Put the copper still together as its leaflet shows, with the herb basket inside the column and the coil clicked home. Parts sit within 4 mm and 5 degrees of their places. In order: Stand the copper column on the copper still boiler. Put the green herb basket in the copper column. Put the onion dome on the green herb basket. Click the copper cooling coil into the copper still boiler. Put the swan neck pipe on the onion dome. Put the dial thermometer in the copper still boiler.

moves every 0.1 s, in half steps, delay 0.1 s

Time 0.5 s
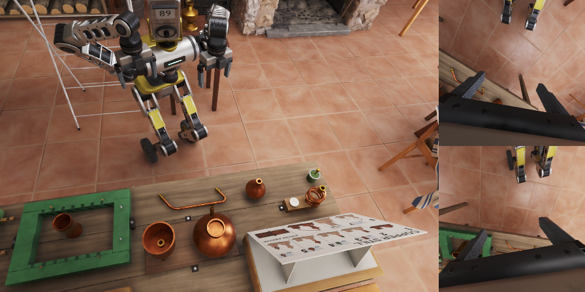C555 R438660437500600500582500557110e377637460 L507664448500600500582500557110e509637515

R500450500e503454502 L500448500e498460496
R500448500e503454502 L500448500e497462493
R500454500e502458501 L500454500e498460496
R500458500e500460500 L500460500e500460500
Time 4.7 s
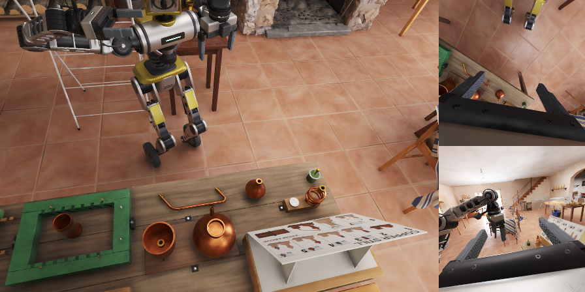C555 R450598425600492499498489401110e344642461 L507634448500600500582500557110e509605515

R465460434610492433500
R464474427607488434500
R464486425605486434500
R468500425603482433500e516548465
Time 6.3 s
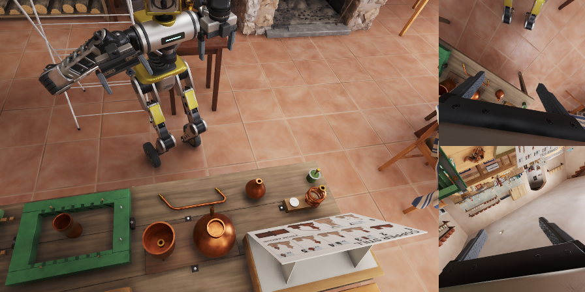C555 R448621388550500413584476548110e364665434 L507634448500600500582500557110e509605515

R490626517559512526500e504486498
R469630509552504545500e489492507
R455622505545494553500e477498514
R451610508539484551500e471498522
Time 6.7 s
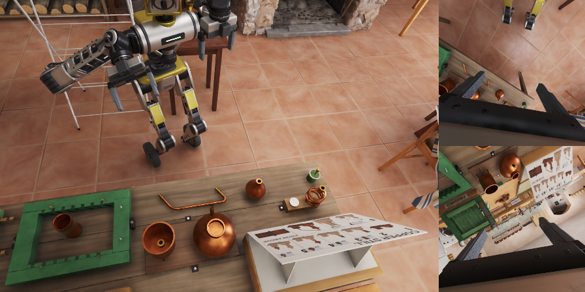C555 R448643392541538417590470531110e365662433 L507634448500600500582500557110e509605515

R451598512535480547500
R452582518533478538500
R456572523533478531500
R461560523529480525500
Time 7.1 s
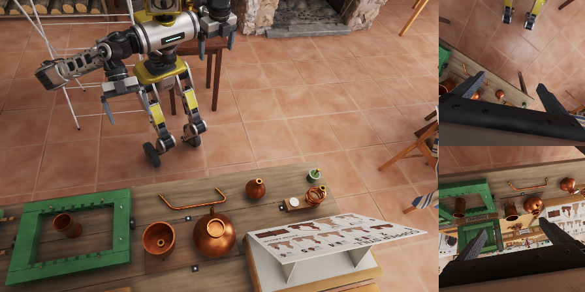C555 R437668395528575440592497538110e359662438 L507634448500600500582500557110e509605515

R465550523527480521500
R469540524523482516500
R475532522519484511500
R480526518516488508500
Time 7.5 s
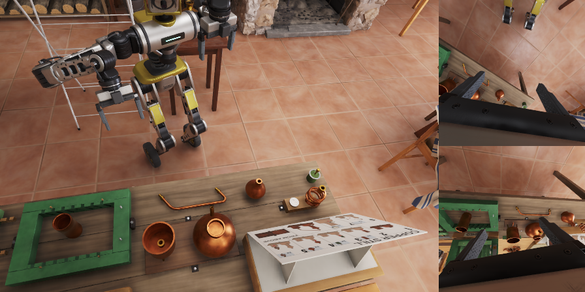C555 R429679400522589460585502552110e355663441 L507634448500600500582500557110e509605515

R485520514515490507500
R489512510510492503500
R493508508505496503500
hold
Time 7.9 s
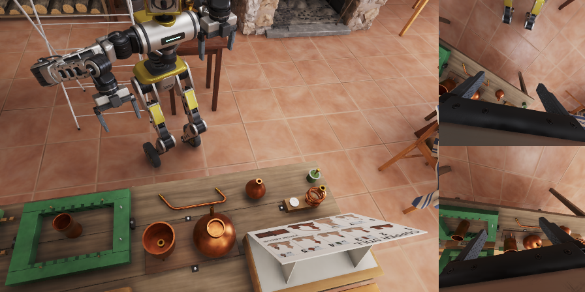C555 R426683403521593471581500558110e353663443 L507634448500600500582500557110e509605515

hold
hold
B502500496
B507500486
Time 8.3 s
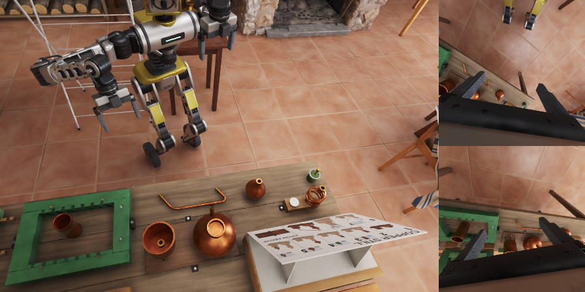C555 R425684404520594472581500559110e353663443 L507634448500600500582500557110e509605515

B514500473
R498500499 B520499461
L499500497 B525499450
R498500499 B530498440
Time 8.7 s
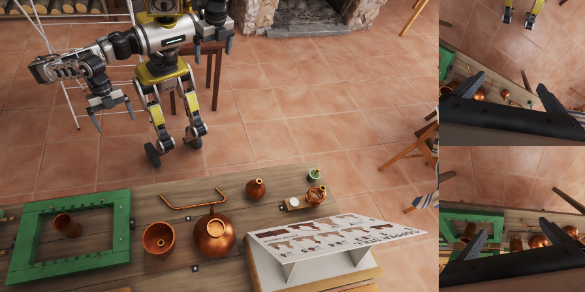C555 R418684401518594471585500553110e349663446 L503634439500600500586500551110e510605506

R498502499 B534498432
R498502499 L499502497 B537498427
B538498424
B538497424
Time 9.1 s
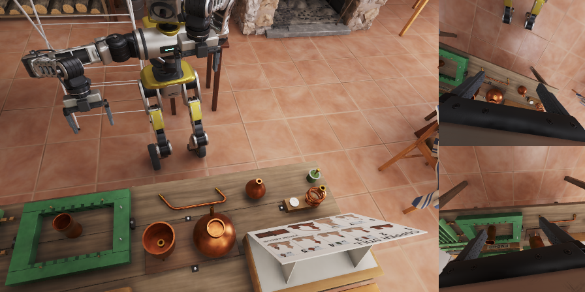C555 R398684397512594468594500535110e340663454 L489634417500600500594500533110e509605481

B537497425
B536497428
B533498433
B529498441
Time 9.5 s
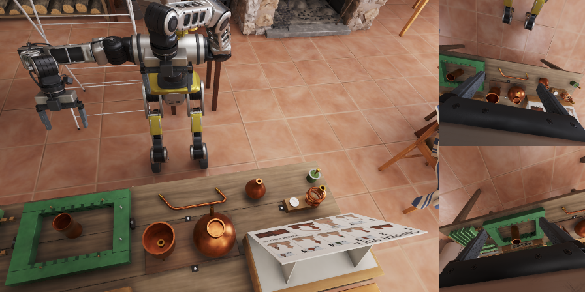C555 R376684397504594466599500513110e332663466 L469634396500600500599500511110e503605454

B524499451
R500500500 B519499462
B513500474
R503500499 B507500487
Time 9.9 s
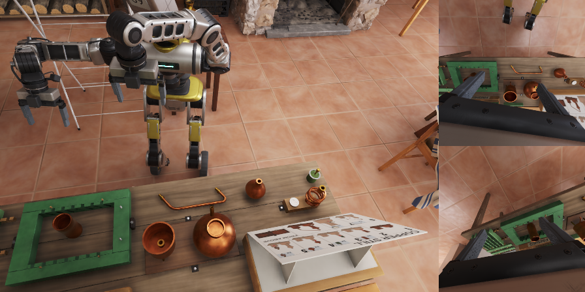C555 R360684399499594466600500498110e328663475 L452634384500600500600500496110e495605436

R503498499 L503498502 B506500499
B514500510
B529501519
B543501526
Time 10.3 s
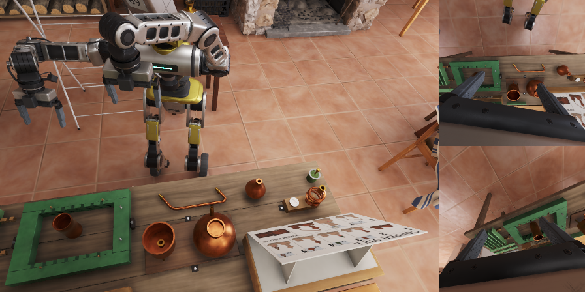C555 R359684397499594465600500497110e327663472 L451634381500600500600500495110e494605432

R501504494 B553501531
L502502497 B559502534
B560502536
B557502534
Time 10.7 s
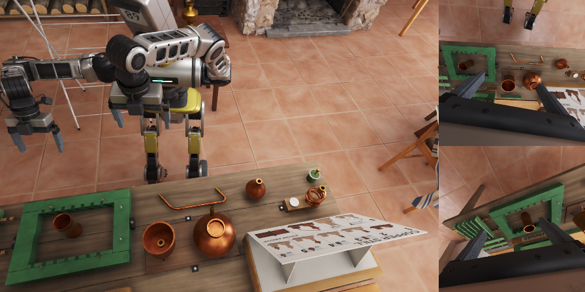C555 R368684367502594466600500506110e329663438 L461634359500600500600500504110e499605414

B550501530
B540501524
L498498503 B527501517
B513500508
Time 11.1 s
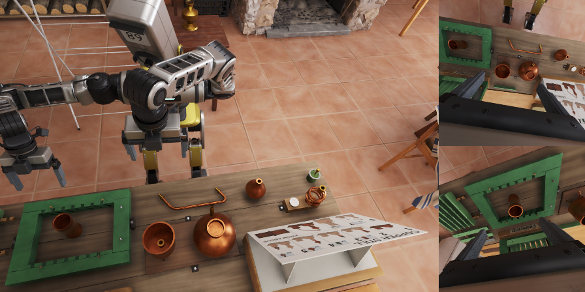C555 R379684336505594466599500515110e334663405 L473634337500600500599500513110e506605396

L497498505
R497498505
hold
hold
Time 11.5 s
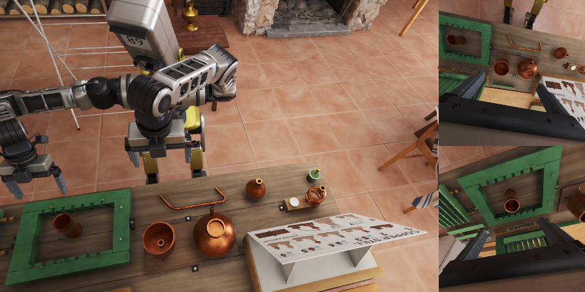C555 R381684332505594466599500516110e335663400 L474634335500600500599500514110e507605394

R501500498
hold
hold
R501510494500500500480 L513508505500498500460
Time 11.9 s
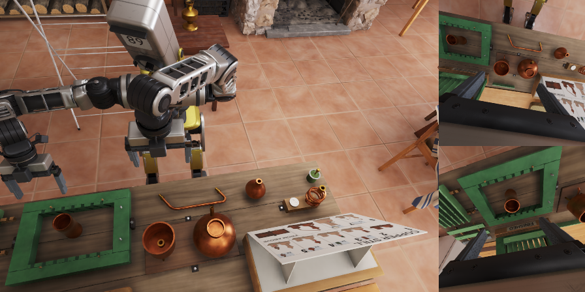C555 R381684332505594466599500516110e335663400 L474634335500600500599500514110e507605394

R504524486 L529516510500498500460e547486512
R507540476 L549524515500496500460e575484515
R510552468 L565534520498492499470e594488519
R509568466500498500500 L579542528498490499500e609496524
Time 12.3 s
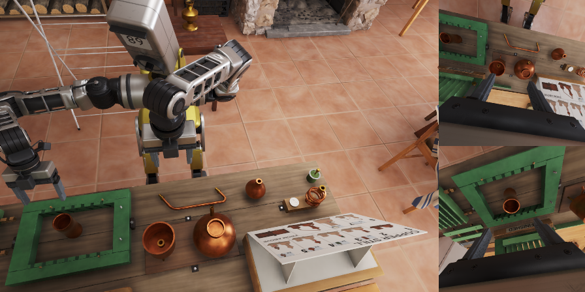C555 R382690328505594466599500516090e335664399 L482638337500600500599500517052e516603396

R509578470 L588546532498488499500e615506527
R506574478 L593548532497486498500e612516527
R504562486 L593550532498486496500e603522531
R501546494 L593550535499484497500e598532531
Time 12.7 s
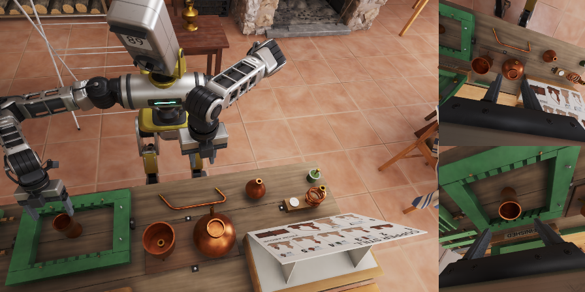C555 R384706323506594466599500517090e336666397 L501649344501600497597499526040e540604402

R501530498 L594550533498484499500e598544531
R500514500 L594550533497484498500e592548534
R500504500 L593550532498482496500e580546541
L593548532498482496500e576556541
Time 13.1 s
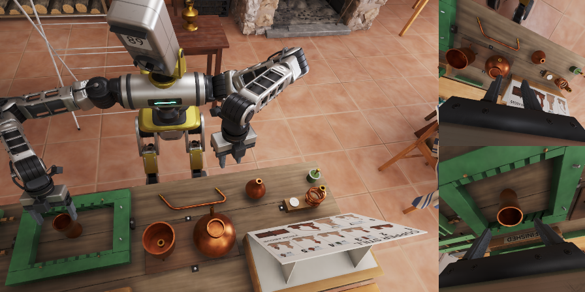C555 R384712322506594466599500517090e336668397 L519658350503600496593499536040e561612409

L594548531498482496500e571562545
L595550532498480496500e567568545
L594550533498480496500e562572549
L593550532497480498500
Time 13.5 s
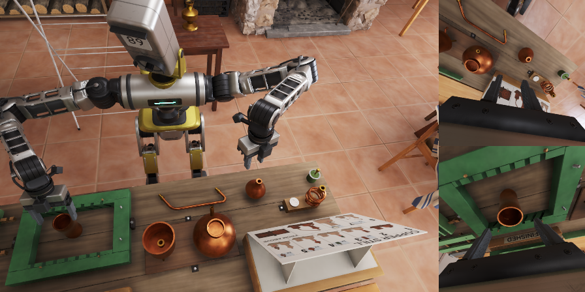C555 R384712322506594466599500517090e336668397 L539669357506600494587498549040e577626419

L593550532497480498500
L593548532498482496500
L594548533498482496500
L595548532498482496500
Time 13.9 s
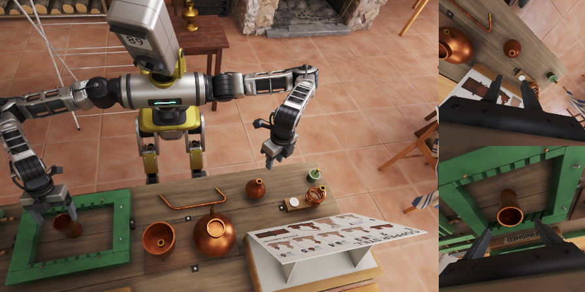C555 R384712322506594466599500517090e336668397 L562681365509599492578498563040e587642431

L593550532498482496500
L593550532498482496500
L594550533496482495500
L595548532495482497500
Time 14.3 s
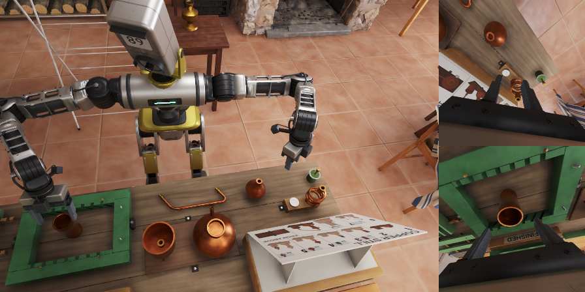C555 R384712322506594466599500517090e336668397 L580691371511599491570498572040e590659442

L594548531497482498500e495546544
L594548531498484496500e492534537
L594548533498486496500
L593548532498486496500
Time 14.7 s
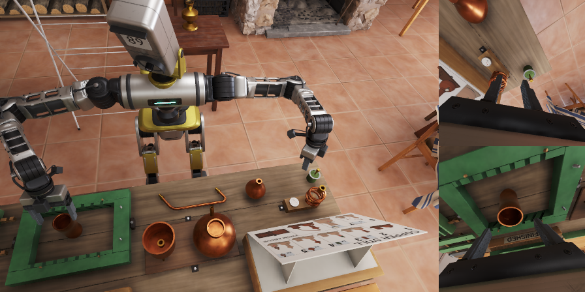C555 R384712322506594466599500517090e336668397 L603703379515598490559499581040e589671451

L589548530498488496500
L576542525498490499500
L559536519498492499500e496512507
L536534510
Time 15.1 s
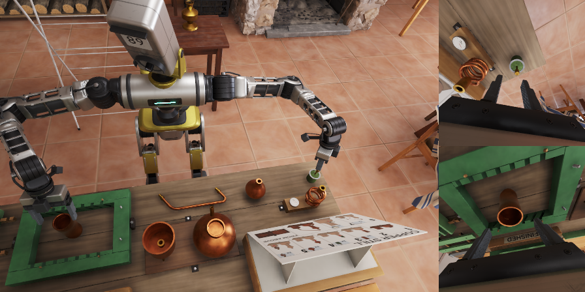C555 R384712322506594466599500517090e336668397 L620713385516598490552500586040e588675456

L517530503499498497500
L506518501
L500504500
hold
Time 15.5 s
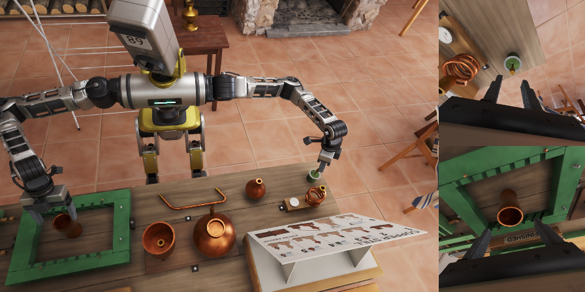C555 R384712322506594466599500517090e336667397 L624718386518598490550500586040e587677457

hold
R500514500
R501530498
R500548496500498500500
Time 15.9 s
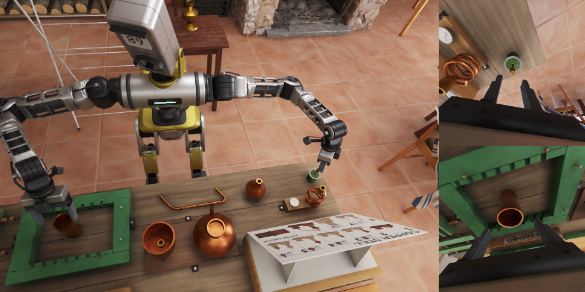C555 R384714322506594466599500517090e336668397 L624718386518598490550500586040e587677457

R501556494
R500550496
R499534497
R501516498
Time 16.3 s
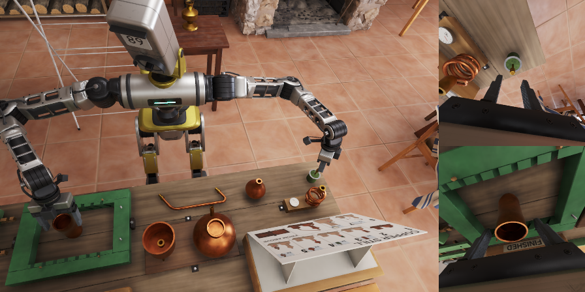C555 R384723321506594466598500518090e336669397 L624717386518598490550500586040e587677457

hold
hold
R500500500
R500500500501500498460
R500500500501500498460
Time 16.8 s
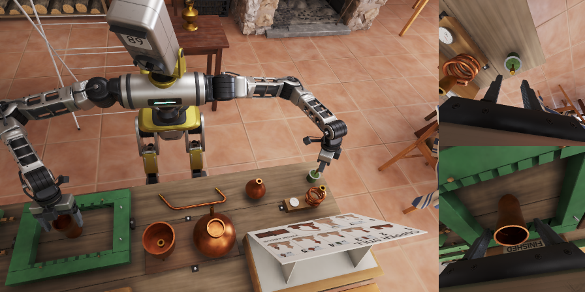C555 R384726321506594466598500518090e337670396 L624717386518598490550500586040e587677457

R498500499500500500460
R500500500500500500460
R500498500500500500490
R500484500500500500490
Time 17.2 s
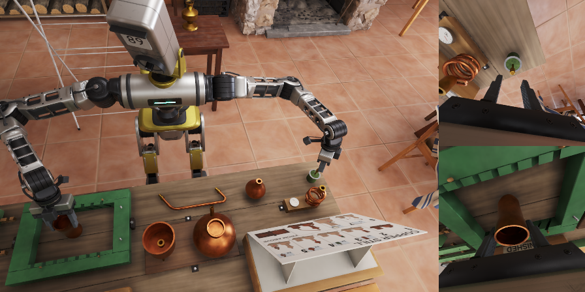C555 R384726321507594467598499518059e336670396 L624717386518598490550500586040e587677457

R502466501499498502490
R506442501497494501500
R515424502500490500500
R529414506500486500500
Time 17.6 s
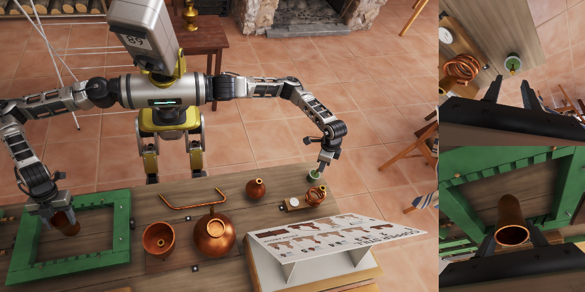C555 R385717321507594466598500521059e336669397 L624717386518598490550500586040e587677457

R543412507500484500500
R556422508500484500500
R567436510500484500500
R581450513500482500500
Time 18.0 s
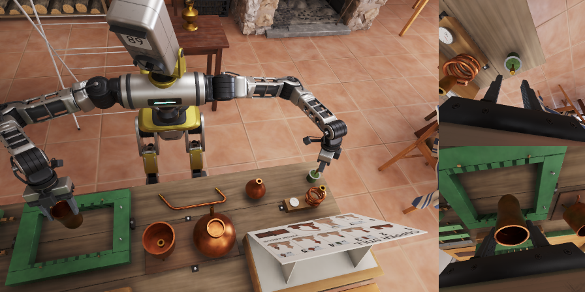C555 R393701323511594468595500531059e339668390 L624717386518598490550500586040e587677457

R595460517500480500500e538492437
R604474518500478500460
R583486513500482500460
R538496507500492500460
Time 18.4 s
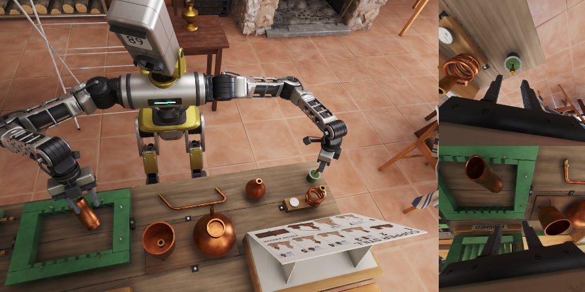C555 R413692326515594469590500544044e347667377 L624717386518598490550500586040e587677457

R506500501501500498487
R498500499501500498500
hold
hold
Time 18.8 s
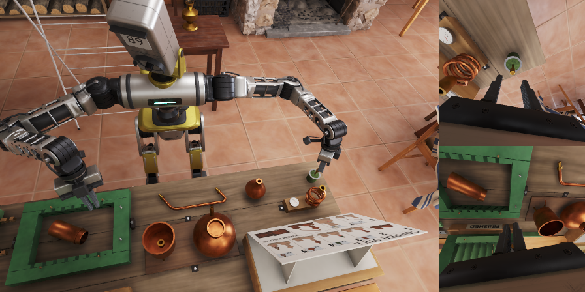C555 R418691327516594470588500548007e350667374 L624717386518598490550500586040e587677457

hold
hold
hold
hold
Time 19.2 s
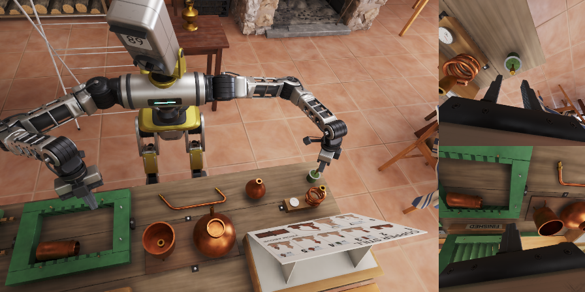C555 R418691327517594470588500548000e350667374 L624717386518598490550500586040e587677457

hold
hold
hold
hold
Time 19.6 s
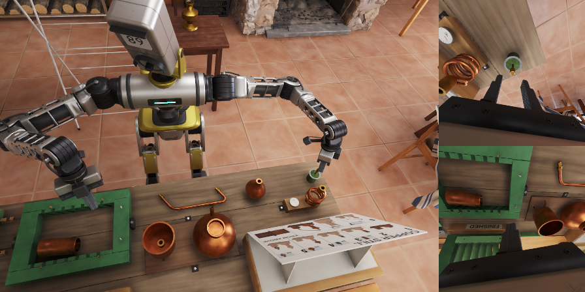C555 R418691327517594470588500548000e350667374 L624717386518598490550500586040e587677457

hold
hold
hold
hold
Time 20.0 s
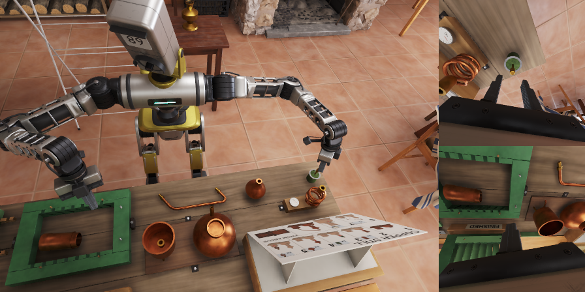C555 R418691327517594470588500548000e350667374 L624717386518598490550500586040e587677457

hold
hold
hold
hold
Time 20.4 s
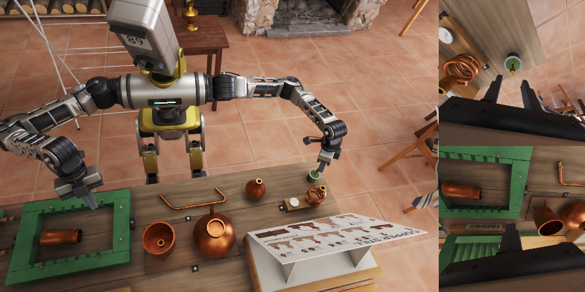C555 R418691327517594470588500548000e350667374 L624717386518598490550500586040e587677457

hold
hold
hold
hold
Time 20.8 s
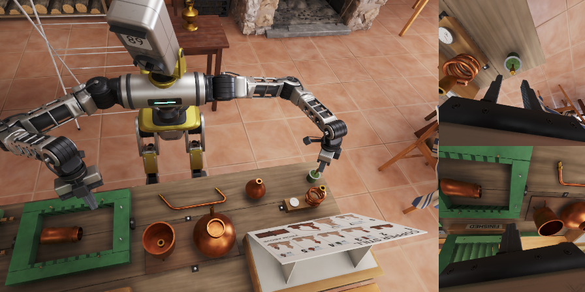C555 R418691327517594470588500548000e350667374 L624717386518598490550500586040e587677457

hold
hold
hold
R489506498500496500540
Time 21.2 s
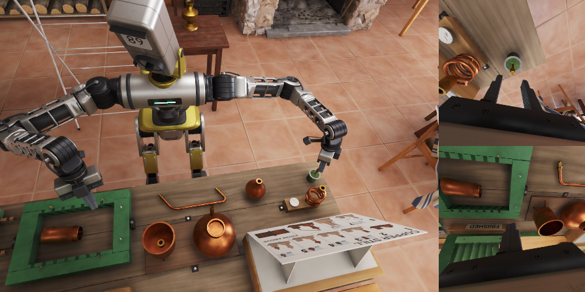C555 R418691327517594470588500548000e350667374 L624717386518598490550500586040e587677457

R477516496500492500540
R465524493500486500540
R457528490498478499540
R451530489498472499540
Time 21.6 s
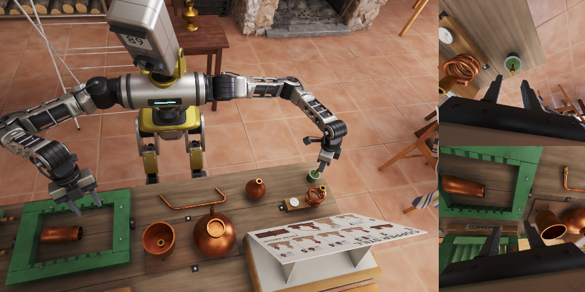C555 R412695325519594472584499555064e346668378 L624717386518598490550500586040e587677457

R448532490498468499500
R451534492501466498500
R454532491500464500500
R456530492498464499500
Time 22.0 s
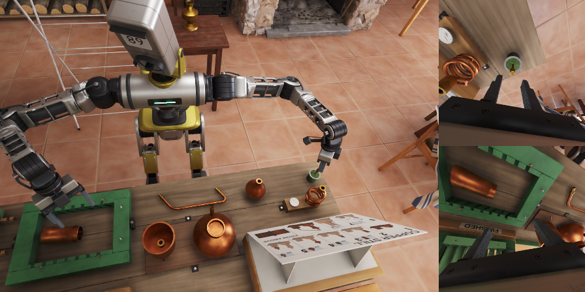C555 R402702323527594477568499573090e341669387 L624717386518598490550500586040e587677457

R456528492498464499500
R456528492498464499500
R457528493498464499500
R457528493498464499500
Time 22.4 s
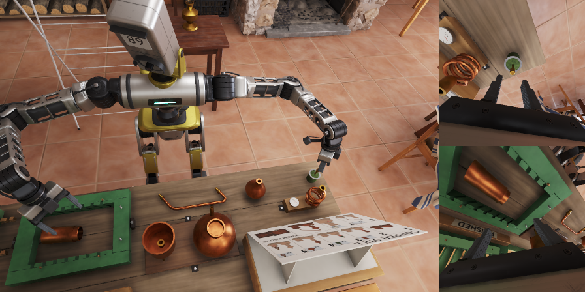C555 R392708322533593484546499589090e338670391 L624717386518598490550500586040e587677457

R456530492498464499500
R456530492498464499500
R453530493500464500500
R450532493500466500500
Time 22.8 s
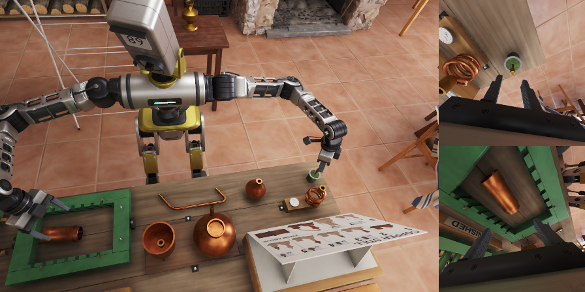C555 R384714320537593491524499597090e338671392 L624717386518598490550500586040e587677457

R449534492498466499500
R453536493498470499500
R462534493498476499500
R474532496500484500500
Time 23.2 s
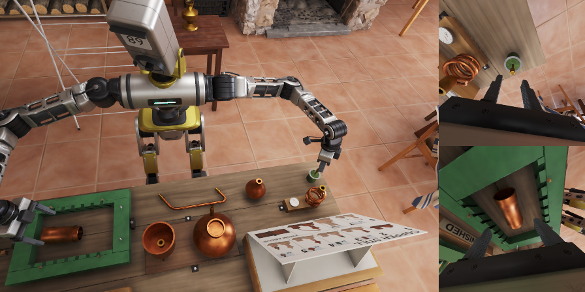C555 R372722318539592501498500600090e340673389 L624717386518598490550500586040e587677457

R488526497500490500500
R497516498
R500506500499500502500
hold
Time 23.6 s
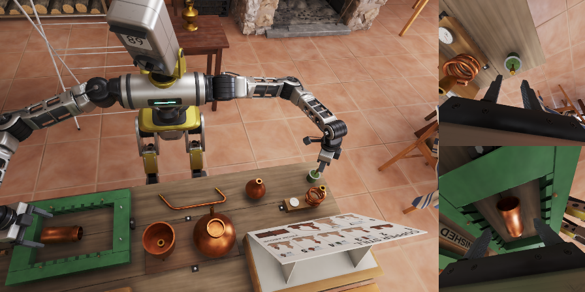C555 R370727318539592504491500600090e341675388 L624717386518598490550500586040e587677457

hold
R503510499
R504522500
R506538501
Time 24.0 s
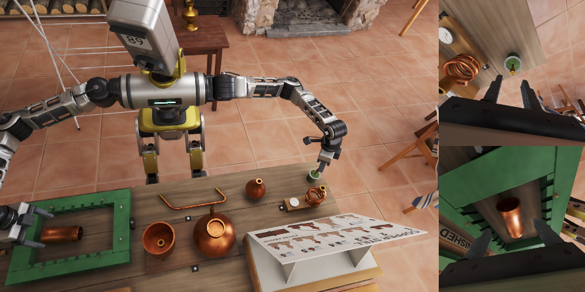C555 R370728318539592503491500600090e341675388 L624717386518598490550500586040e587677457

R509550501e503506495
R509556501
R507550500
R504540500
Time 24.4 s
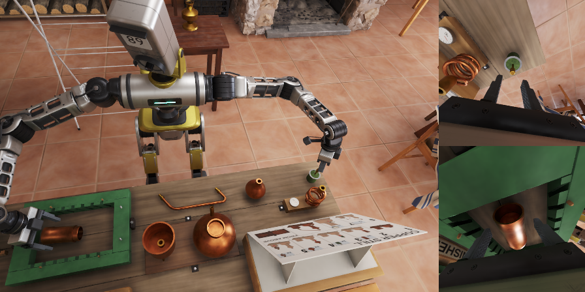C555 R372739318539592503491500600090e342677387 L624717386518598490550500586040e587677457

R503526499
R502514501
hold
R500500500
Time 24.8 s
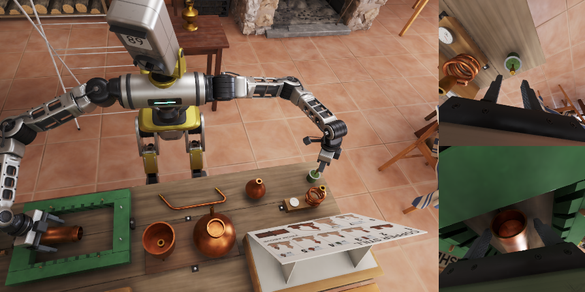C555 R372744318539592503491500600090e342679387 L624717386518598490550500586040e587677457

hold
R500500500500500500460
R500500500500500500460
R500500500500500500460
R500500500500500500490
